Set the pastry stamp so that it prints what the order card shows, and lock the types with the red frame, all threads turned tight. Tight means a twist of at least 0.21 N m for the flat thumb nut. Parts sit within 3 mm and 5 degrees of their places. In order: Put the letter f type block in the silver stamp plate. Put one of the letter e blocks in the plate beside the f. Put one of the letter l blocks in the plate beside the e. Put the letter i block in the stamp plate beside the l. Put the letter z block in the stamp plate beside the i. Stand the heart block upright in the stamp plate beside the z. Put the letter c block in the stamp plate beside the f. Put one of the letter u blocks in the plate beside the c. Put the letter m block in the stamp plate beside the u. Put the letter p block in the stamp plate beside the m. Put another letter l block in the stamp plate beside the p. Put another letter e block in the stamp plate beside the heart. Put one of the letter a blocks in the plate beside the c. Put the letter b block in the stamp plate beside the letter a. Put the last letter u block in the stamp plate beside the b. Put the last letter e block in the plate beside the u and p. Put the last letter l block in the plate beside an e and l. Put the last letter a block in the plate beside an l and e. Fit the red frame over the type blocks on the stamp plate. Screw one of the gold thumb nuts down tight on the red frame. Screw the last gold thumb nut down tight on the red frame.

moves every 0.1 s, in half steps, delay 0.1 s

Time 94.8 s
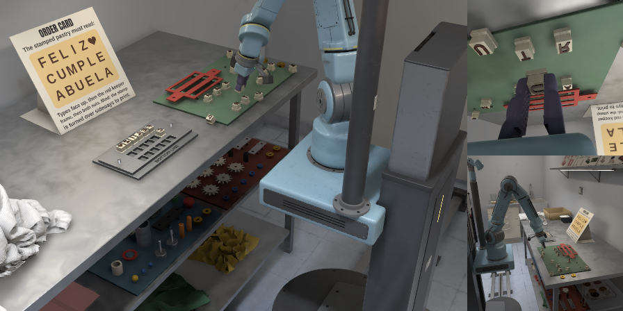C533 R498708653480597514433497426017e551590630

R420502436482558498500
R414500431482562498500
R412500429483564497500
R409502427483566497500
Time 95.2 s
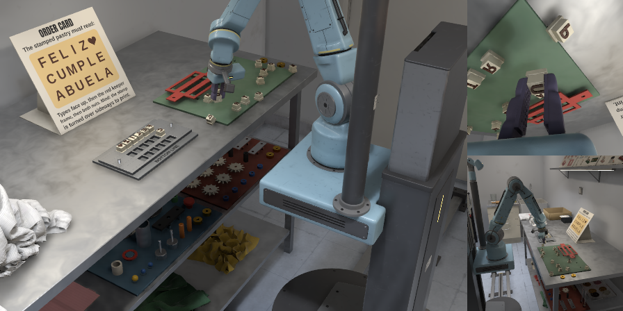C533 R479708638487599510407491466017e536593624

R409502427485566496500e430524480
R409500427485566496500e432526479
R411500428487566495500e431528474
R412500429488564494500e431530470
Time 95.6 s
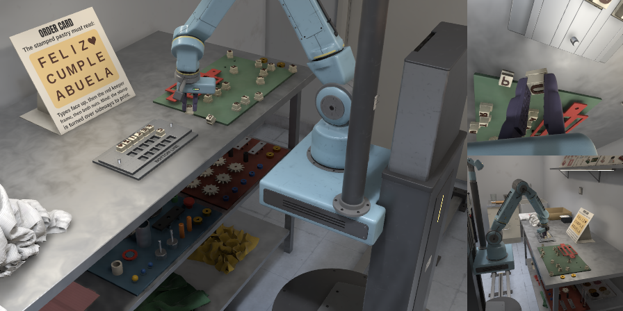C533 R462708624493600505401493510017e521598619

R415502432491560494500e434532468
R425502440494554495500e442532469
R445502455495542496500
R465506471496526498500
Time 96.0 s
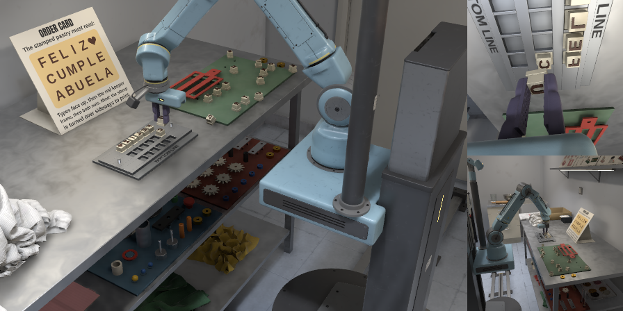C533 R445709610499600501414499551017e508605612

R484514487499512498500
R493522497
R497526499
R502522499
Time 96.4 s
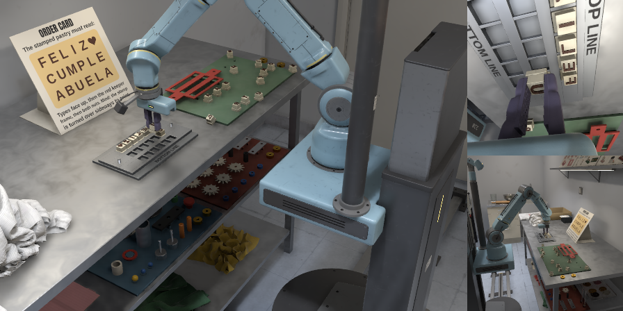C533 R443714609500600500416500554017e504608612

R502516499
hold
hold
hold
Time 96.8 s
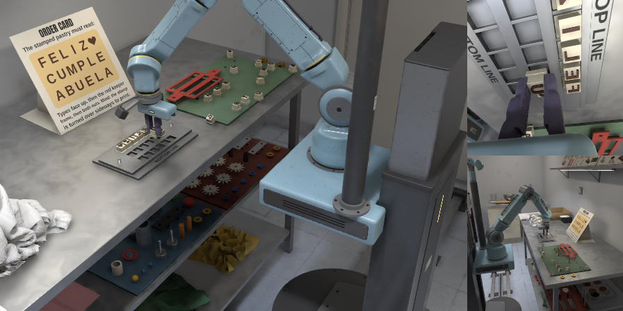C533 R443715609500600500416500554017e503609612

R499502503
R498506501500502500500
R498508501
R498508501
R498510501
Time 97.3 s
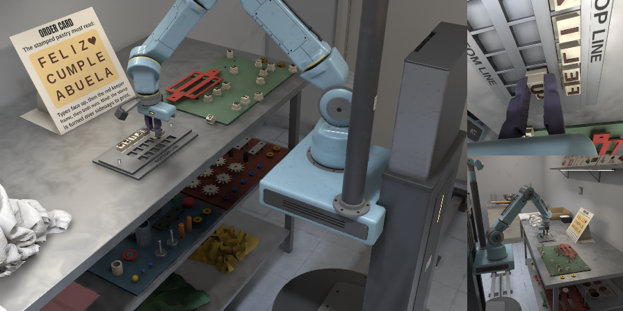C533 R443717610500600500416500554017e502610612

R500510500
R502510499
R500500500
hold
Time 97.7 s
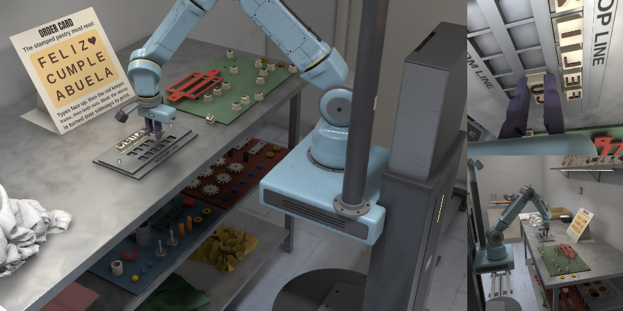C533 R443718609500600500416500554017e501610612

hold
hold
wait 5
R502500499
R502502499
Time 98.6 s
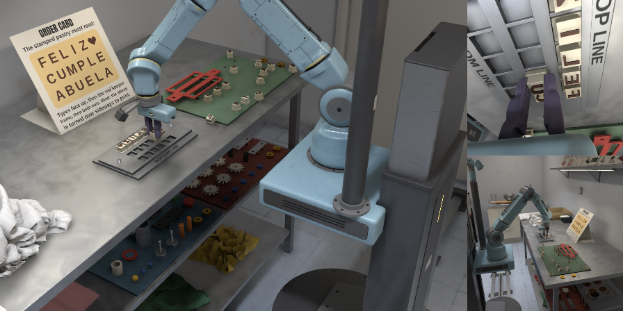C533 R443717609500600500416500554017e502610612

hold
R500504500
R500504500
R500506500
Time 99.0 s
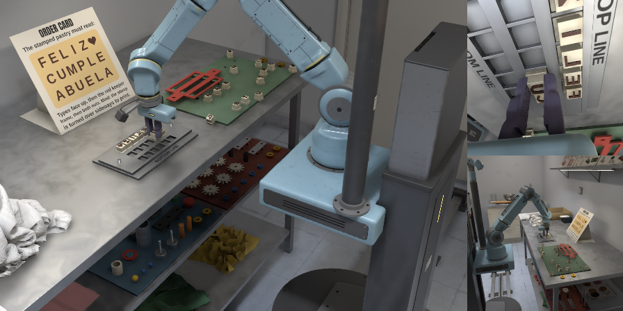C533 R443718609500600500416500554017e501610612

R500506500
R500504500
hold
hold
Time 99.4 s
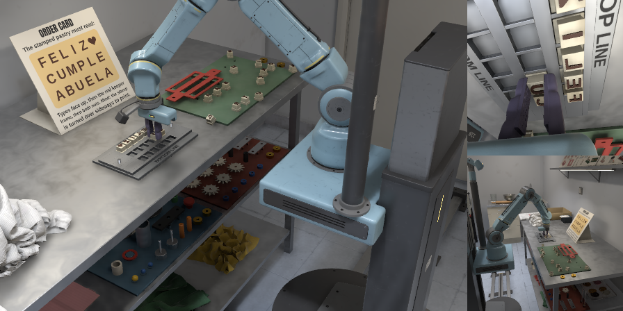C533 R443719609500600500416500554017e501611612

R500500500500500500510
R500500500500500500506
hold
hold
R500500500
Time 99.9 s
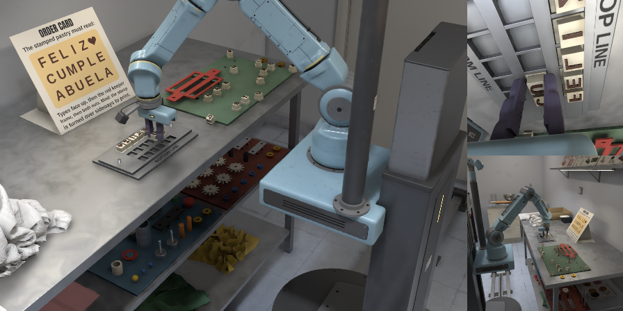C533 R443719609500600500416500554023e501611612

hold
hold
R498490501
R497478502
R498466504
